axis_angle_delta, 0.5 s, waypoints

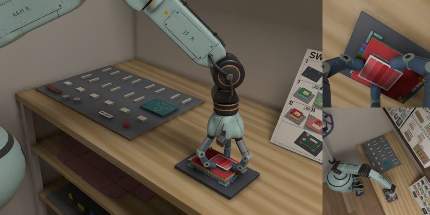R 407 -459 36, 0 -10 -99, 1 99 -10, 49, tips 0 -31 134, 29 15 134, -29 15 134. Base. Camera -264 -878 580, 64 62 -44, 70 -71 2

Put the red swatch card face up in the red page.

position: 0.0 0.0 0.0; rotation: 0.74 0.67 -0.03 0.2; gripper: 6.6; thumb: 0.0 -0.8 0.7; index: 0.7 0.6 0.9; middle: -0.7 0.6 0.8
